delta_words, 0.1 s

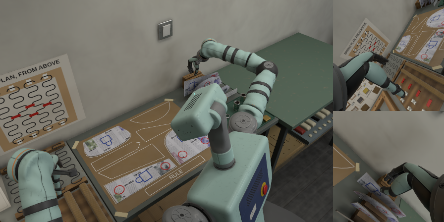R 118 822 1261, 1 100 -2, -59 3 80, 17, tips 12 24 105, 18 54 105, 3 55 105. L -327 658 480, 0 100 0, 30 0 -95, 81, tips 13 10 103, 18 -89 104, 3 -90 105. Base. Camera 1800, -2 65 76, 100 3 0

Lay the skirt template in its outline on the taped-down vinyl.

R right 30 down 18 away 30 tipaway 1 tipleft 1t500500500m500501500 L right 0 B500500500
